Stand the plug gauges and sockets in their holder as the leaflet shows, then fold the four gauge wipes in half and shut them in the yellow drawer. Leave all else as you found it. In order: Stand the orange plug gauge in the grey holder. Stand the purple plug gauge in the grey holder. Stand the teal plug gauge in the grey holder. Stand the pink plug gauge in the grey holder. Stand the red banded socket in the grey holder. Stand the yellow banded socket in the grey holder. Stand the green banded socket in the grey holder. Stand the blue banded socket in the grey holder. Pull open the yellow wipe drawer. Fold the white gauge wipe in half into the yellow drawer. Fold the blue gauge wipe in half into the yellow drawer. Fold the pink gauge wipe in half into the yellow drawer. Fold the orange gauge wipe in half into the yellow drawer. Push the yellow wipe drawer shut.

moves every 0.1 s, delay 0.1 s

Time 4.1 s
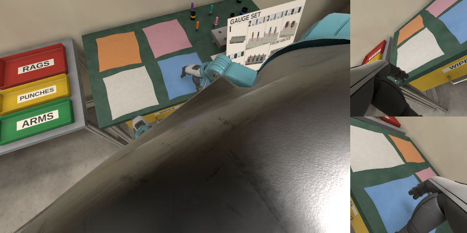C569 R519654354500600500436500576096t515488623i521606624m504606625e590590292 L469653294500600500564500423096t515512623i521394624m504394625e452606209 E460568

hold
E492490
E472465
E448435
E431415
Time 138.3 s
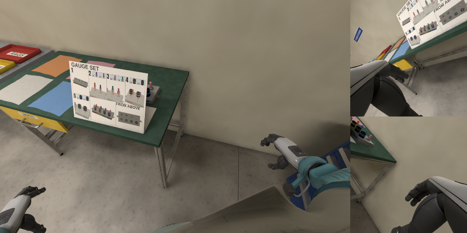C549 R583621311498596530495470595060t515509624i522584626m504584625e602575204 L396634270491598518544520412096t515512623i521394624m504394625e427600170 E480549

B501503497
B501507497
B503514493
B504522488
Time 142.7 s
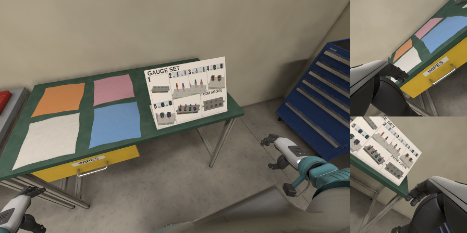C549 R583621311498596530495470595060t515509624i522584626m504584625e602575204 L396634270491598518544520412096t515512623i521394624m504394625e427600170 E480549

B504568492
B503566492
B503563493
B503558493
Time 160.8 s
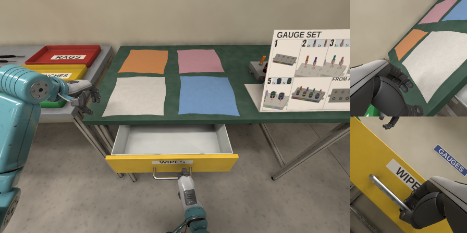C549 R507644301489573567489432572000t516541623i522551625m505548622e574610210 L426594344500599510494510401041t515481624i521426625m504425625e399591262 E500549

R510498511 B488509501
R511498512 B487509501
R511498513 B487509501
R511498512 B487509502
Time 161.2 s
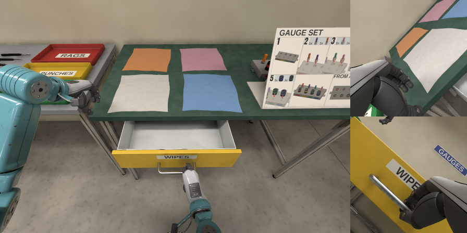C549 R511644306489573567489432572000t516541623i522551625m505548622e577610213 L427594344500599510494510401041t515481624i521426625m504425625e400591262 E500549

R511498512500501499500 B487510502
R511498512 B487510501
R510498512 B488509501
R510498512e509499510 B488509501
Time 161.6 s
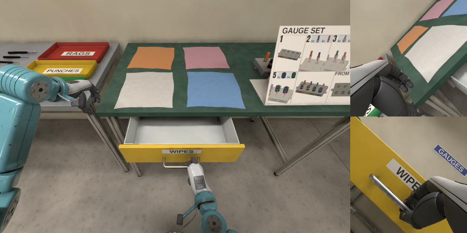C549 R516644312490573567489432572000t516541623i522551625m505548622e578610216 L427594344500599510494510401041t515481624i521426625m504425625e400591262 E500549

R510498511 B489508501
R509498510 B489508501
R508498510500500500500 B490507501
R507498508 B491506501
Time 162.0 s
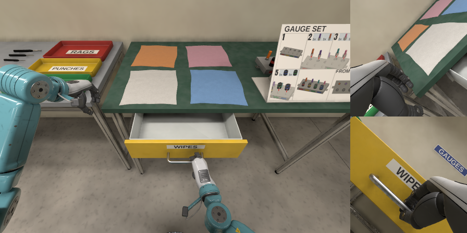C549 R519644317490573567489432572000t516541623i522551625m505548622e581610219 L426594344500599510494510401041t515481624i521426625m504425625e400591262 E500549

R506498507 B493506500
R505498506 B494505500
R504498504 B495504500
R503498503
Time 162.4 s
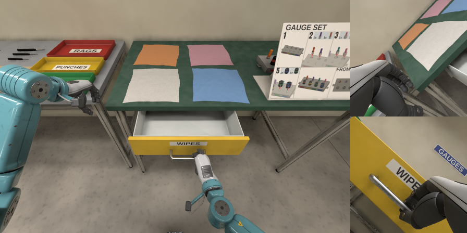C549 R522644320490573567490432572000t516541623i522551624m505548622e582610221 L427594344500599510494510401041t515481624i521426625m504425625e400591262 E500549

R502498501 B498501501
hold
hold
hold
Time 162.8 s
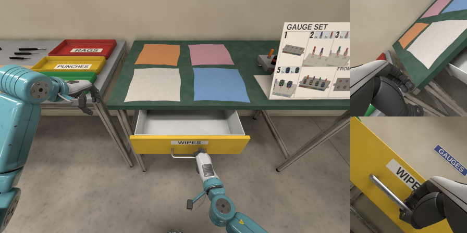C549 R523644320490573567490432572000t516541623i522551624m505547622e583610222 L427594344500599510494510401041t515481624i521426625m504425625e400591262 E500549

R500500490500500500500
R500500481
R500500474
R500500472
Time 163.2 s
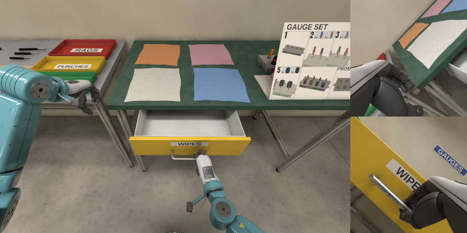C549 R523644316490573568490432572000t516541623i522551625m505548622e583609218 L426594344500599510494510401041t515481624i521426625m504425625e400591262 E500549

R500499473
R500499474
R500500476
R500500479
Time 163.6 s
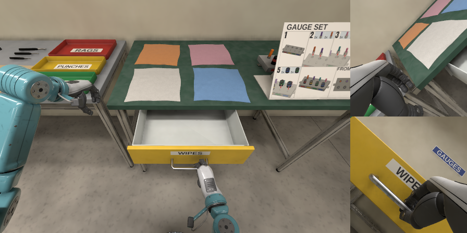C549 R523644306490573568490432572000t516541623i522551625m505548622e585607211 L426594344500599510494510401041t515481624i521426625m504425625e400591262 E500549

R500499481
R500499482
R500500482
R500500483
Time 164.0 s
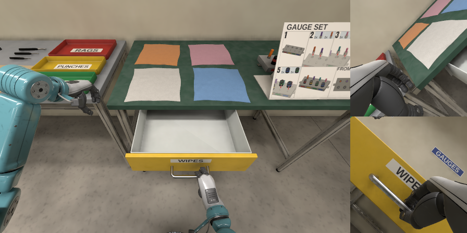C549 R523644299490573568490432572000t516542623i522551625m505548622e587606207 L426594344500599510494510401041t515481624i521426625m504425625e400591262 E500549

R500499488
hold
hold
hold
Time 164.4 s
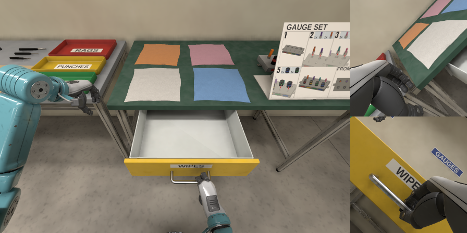C549 R523644296490573568490432572000t516542623i522551625m505548622e587605205 L426594344500599510494510401041t515481624i521426625m504425625e400591262 E500549

R501499495
R501499493
R500499491
R500499491
R500499490
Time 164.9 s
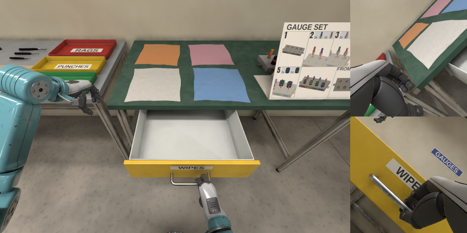C549 R523644294490573568490432572000t516542623i522551625m505548622e588604204 L426594344500599510494510401041t515481624i521426625m504425625e400591262 E500549

R500499490
R501499491
R501499492
R500499494
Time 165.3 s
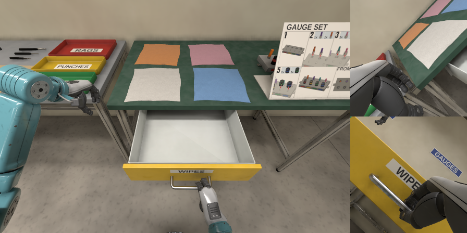C549 R523644290490573568490432572000t516542623i522551625m505548622e589603202 L426594344500599510494510401041t515481624i521426625m504425625e400591262 E500549

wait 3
Rt500512495i498490496m500499499
Rt501500500i500499500m500499500
Rt500499500i500501500m500501500
Rt500499500i500501500m500502500
Rt499499499i500501499m500503499
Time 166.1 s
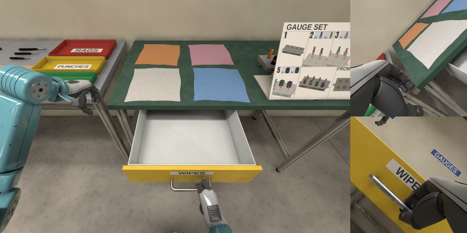C549 R523644289490573568490432572000t516539624i522553625m505549622e589603202 L426594344500599510494510401041t515481624i521426625m504425625e400591262 E500549

Rt500498500i500502500m500503500
Rt499490500i500510499m500513501
Rt499484501i501515500m500521502
Rt499483501i499519500m500521502
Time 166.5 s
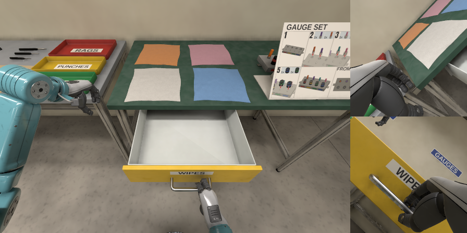C549 R523644289490573568490432572017t515530624i523562625m505562623e589603202 L426594344500599510494510401041t515481624i521426625m504425625e400591263 E500549

Rt500489501i499512501m500512502
hold
Ri499501500m499503501
hold
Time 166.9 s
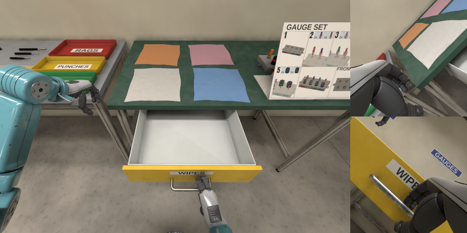C549 R523644289490573568490432572039t515519625i521574625m504573625e589603202 L426594344500599510494510401041t515481624i521426625m504425625e400591263 E500549

hold
Rm500503501
hold
Rm500504501
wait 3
R501496498m500504501
R502489493501498500500
R502485488501497500500m500503500
R502483486501497500500m500499499
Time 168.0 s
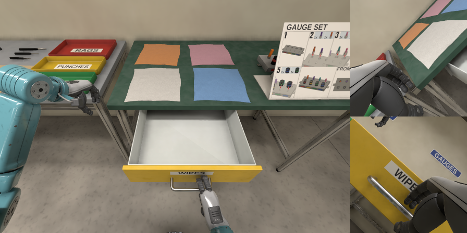C549 R523641287489572568488431572041t515519625i521574625m504577626e592601200 L427594344500599510494510401041t515481624i521426625m504425625e400591262 E500549

R506480491502496501500m500498499
R513476500503492501500m500498500
R519474506504490501500e540480515
R522474508505489502500m500499500
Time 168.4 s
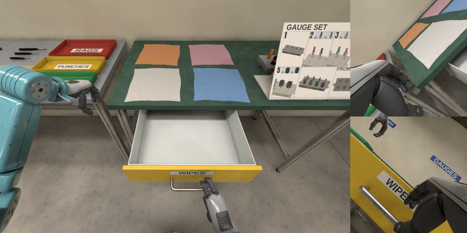C549 R527632285483570569483429568041t515519625i521574625m504575625e603595202 L427594344500599510494510401041t515481624i521426625m504425625e400591263 E500549

R522473508505489502500
R521473508504489502500
R521473509504490502500
R521474509505490501500
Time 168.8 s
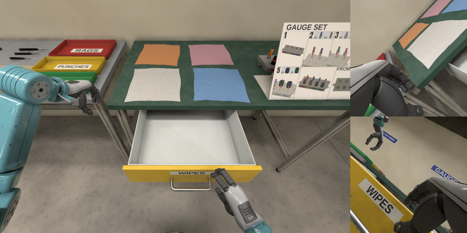C549 R535621288470566569475425561040t515519625i521574625m504575625e619582210 L426594344500599510494510401041t515481624i521426625m504425625e400591263 E500549

R516479506504492501500
R508489503
hold
R500500500500500500500
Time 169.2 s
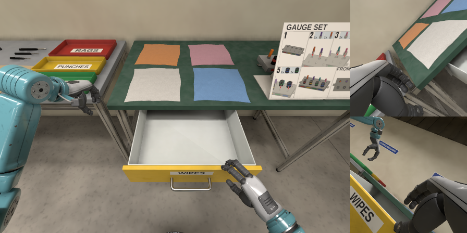C549 R540614290463562569471422555040t515519625i521574625m504575625e626574215 L426594344500599510494510401041t515481624i521426625m504425625e400591263 E500549

hold
hold
R499494517497502498500t500503500i500498500m500497500 L504501505t500497500i500502500m500502500
R497488533495503497500t500505499m500499500 L507501510t500496500m500501500
R495483539493503497500t500502500m500498500 L509502513499500500500t501491499i500505500m500502500
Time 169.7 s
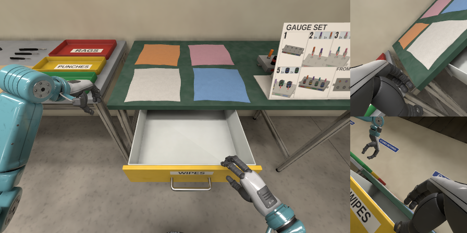C549 R540612297466566567470425558036t515521625i521573625m504573625e625577217 L428594346500599510494510401037t515479624i521427625m504426625e401591264 E500549

R495483538493503497500t500504500i500498500e498510532 L509502513499499500500t500499500i500501500m499500500
R494483538493503496500t500499500i500499500e498507541 L509502512m500501500
R494485538492503496500 L509502513m500501500
R486487538490504496500 L509501513500500500500
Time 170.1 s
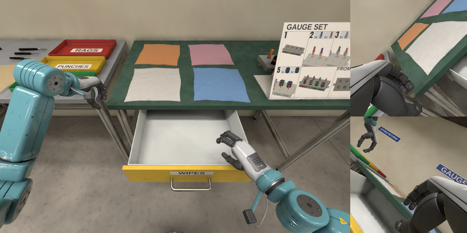C549 R538605313472574561469433567034t515523624i521571625m504572625e623580232 L432595351500600509494509401034t515477624i521429625m504427625e405590269 E500549

R478491537488504496500 L509502512499500500500t500501500
R473493537487504496500 L509502512
R473493537487504496500 L508502513
R473492537487504496500 L509501512500499500500
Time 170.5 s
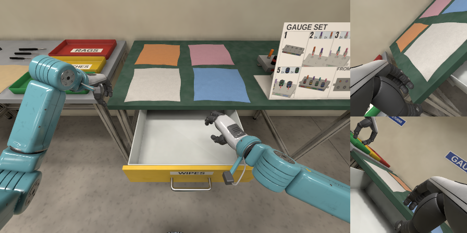C549 R528602328480585549471447580035t515522624i521571625m504572625e611587255 L435595357500600508495508400035t515478624i521428625m504428625e409588273 E500549

R473492537487504496500e459500555 L509501512
R473492538488505496500e457494552 L509502512
R473492538488505496500 L508502513499500500500
R472492538488505496500 L508503512
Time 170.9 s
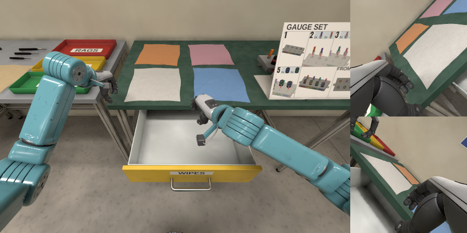C549 R517599343489594533473465590035t515522624i521571625m504572625e593586276 L439596362500600507495507400035t515478624i521428625m504428625e413587277 E500549

R473492537488504496500 L508504511
R473492538488504496500 L507505511500500500500
R475494538488505497500 L507505511499500500500
R480501540490504498500 L507505511
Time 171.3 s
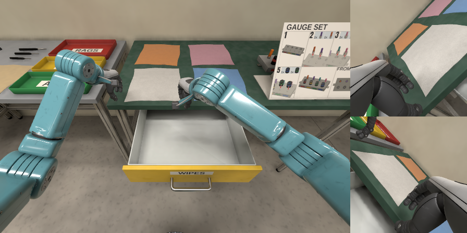C549 R506597358496599516478484596035t515522624i521571625m504572625e572577291 L442598367500600506495506400035t515478624i521428625m504428625e416585281 E500549

R487510541492503498500 L507505511
R491514542493503498500 L508504511500500500500
R492514539494503499500 L508504511499500500500
R495510525 L507505510
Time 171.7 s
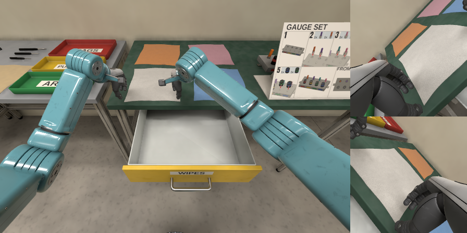C549 R501601374499600503481497598035t515522624i521571625m504572625e556567297 L445600371500600504495504400035t515478624i521428625m504428625e420583284 E500549

R499505510500501500500 L507505511
L507505511500500500500
L507504510
L504503506
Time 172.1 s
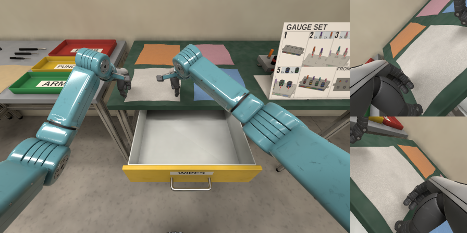C549 R500602377499600503482497598035t515522624i521571625m504572625e553566297 L448602376500600504495504400035t515478624i521428625m504428625e423581286 E500549

hold
L500500500500500500500
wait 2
R500506503 L500506503
R501513505 L500513506
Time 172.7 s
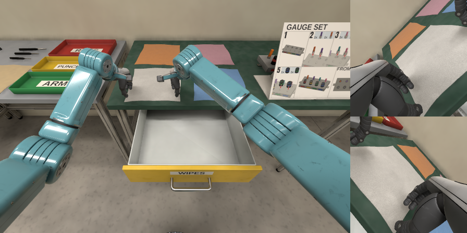C549 R500602377499600503482497598035t515522624i521571625m504572625e553566297 L448602376500600504495504400035t515478624i521428625m504428625e424581287 E500549

R500517507e498497501 L500517507
R500516506e499494502 L500516506
R501511504 L500512504
R500507501 L500507501
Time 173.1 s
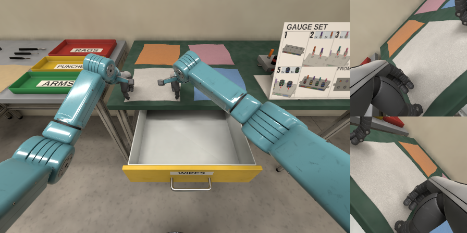C549 R501609380500600503482497598035t515522624i521571625m504572625e552564298 L448609379500600503495503400035t515478624i521428625m504428625e425581287 E500549

R500505500 L500505500
R500504500 L500504500
R500504500 L500505500
hold
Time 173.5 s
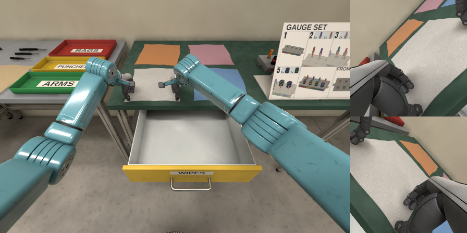C549 R501610380499600504482496598035t515522624i521571625m504572625e552565298 L448610379500600504495504400035t515478624i521428625m504428625e425582287 E500549

hold
R500503501m500499500 L500503500i500501500m500501500
R500502501t501505500i500497500m500498500 Lt501494499i500504499
Rt500502500i500499500m500498500 Lt500498500i500502500m500502500
Rt500505500i500496500m500495500 Lt500496500i500504500m500504500
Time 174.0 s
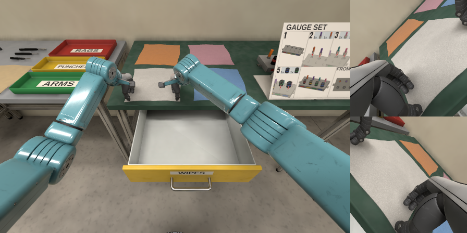C549 R501610380499600503482497598033t515522624i521570625m504571625e551565298 L448610379500600504495504400033t515478624i521431625m504429625e425582287 E500549

Rt500505500i500496500m500495500 Lm500504500
Lt501495500i500504500m500504500
Rt501503500i500497500m500498500 Lt501495500m500503500
Rt501511498i500495499m500497499 Lt501496499i500501500m500501500
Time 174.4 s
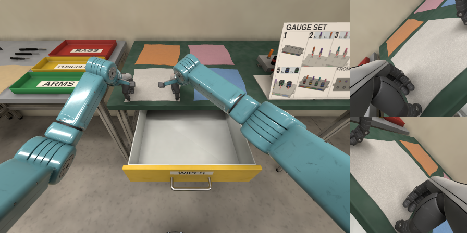C549 R500610380499600503482497598027t514523625i521566625m504566625e551565298 L449610379500600504495504400028t514477625i521434625m504433625e425582287 E500549

Rt501504500i500499500m500499500 L499503501t502486497i500507498m500503499
Rt501506499i500498500m500499500 Lt501498500i500500501m500501500
Rt501511497i500495499m500497499 Lt501493499i500503500m500502500
Rt500505500i500499500m500498500 Lt500503501i500499501
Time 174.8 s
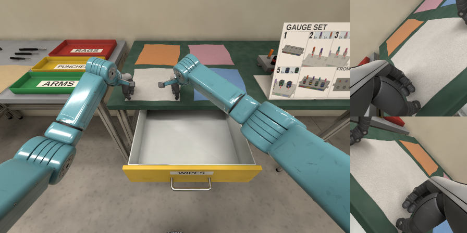C549 R501610380499600503482497598021t515527624i521563625m504564625e552565298 L448610379500600504495504400020t515471624i521437625m504436625e425582287 E500549

Rt500503500i500499500m500499500 Lt500498500i500502499
Rt501507498i500496499m500498499 Lt501488497i500508498m500503499
Rt500498500i500502500m500501500 Lt500496500i500501500m500502500
Rt500504499i500499500m500499500 Lt500494499i500502500
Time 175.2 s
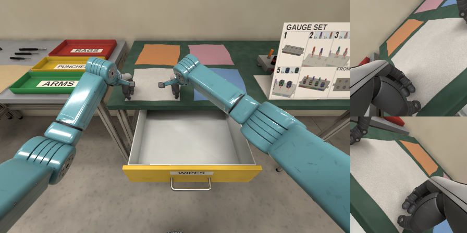C549 R501611380499600503482497598010t516535623i521559624m504561624e552565298 L448610379500600504495504400012t516467623i521442624m504438624e425582287 E500549

Rt499497501i500502501m500500501 Lt501490497i500505498m500503499
Rt500500501 Lt501487496i499508497m500504498
Rt500507498i500495498m500498499 Lt501491497i499506498m500504499
Rt501511497i500492498m500496499 L500500500t500498500i500501500m500502500
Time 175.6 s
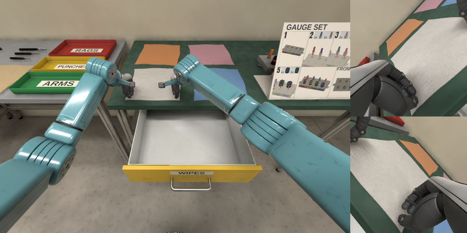C549 R501610380499600503482497598012t516534623i521561625m504561625e552565298 L448611379500600504495504400000t516458621i521447623m504441623e425582287 E500549

Rt502518494i499488496m500494498 Lt501493497i500506498m500503499
R500500500t502519492i499488495m500493497 Lt499508504i501495503m500498502
Rt499491503i500505502m500501501 Lt499505503i500498502m500501502
Rt499493504i501502502m500500502 Lt499503503i500500502m500501502
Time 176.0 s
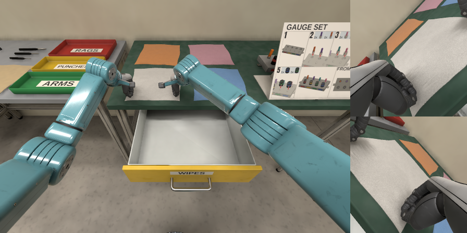C549 R501611380499600503482497598000t515546620i520554623m504554622e552565298 L448610379500600504495504400001t516460623i521446624m504443624e425582286 E500549

Rt500494504m500500503 Lt500498501i500503501m500504501
Rt500500502i500498501m500497501 Lt500497501i500504500m500505500
Rt500502501i500496501m500496501 Lt500496500i500506499m500505500
Rt500504500i500495500m500495500 Lt500494500i500506499m500506500
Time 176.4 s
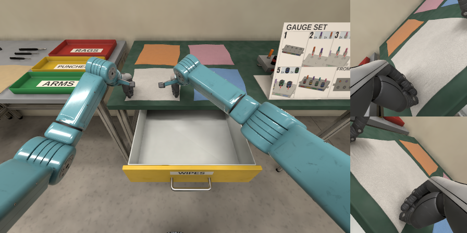C549 R501610380499600503482496598000t515541624i521556626m504555625e552565298 L448610379500600504495504400000t515460625i521448626m504446626e425582287 E500549

Rt500505500i500494499m500494500 Lt500494500m500506500
Rt500505500i500493499m500494500 Lt500493499
Rt500505499m500495499 Lt501490496i499507497m500503498
Rt501512495i499491497m500496497 Lt502477491i498516493m501508496
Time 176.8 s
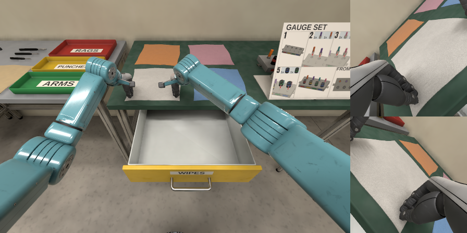C549 R501610380499600503482496598000t515542625i522552626m504549626e552565298 L448610379500600504495504400000t515459626i521449626m504452626e425582287 E500549

Rt502524490i498484493m501493495 Lt503467485i497522489m501510494
Rt504531485i497480490m501491494 Lt504467485m501510494
Rt504530486i498480490 Lm500509495
hold
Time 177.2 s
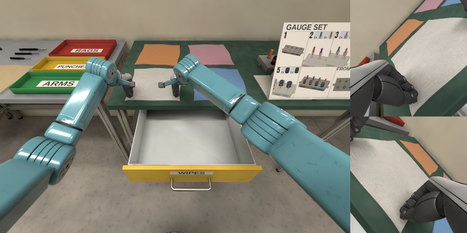C549 R501610380499600503482497598000t515544625i521550626m506547625e552565298 L448610379500600504495504400000t514455625i522450625m504454624e425582287 E500549

hold
hold
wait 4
R500496501 L501497500
R500492500 L501492500
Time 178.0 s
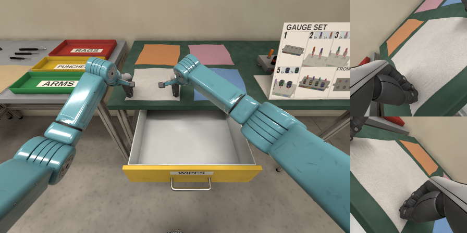C549 R501610380499600503482497598000t515545625i521551626m506547625e552565298 L448610379500600504496504400000t516456625i522450626m507455625e425582287 E500549

R500488500 L501488501
R500487500 L500487500
R500487500 L500487500
R500489500t501506498i499495498m498501500 L500489500t499500500i499501500m497495501
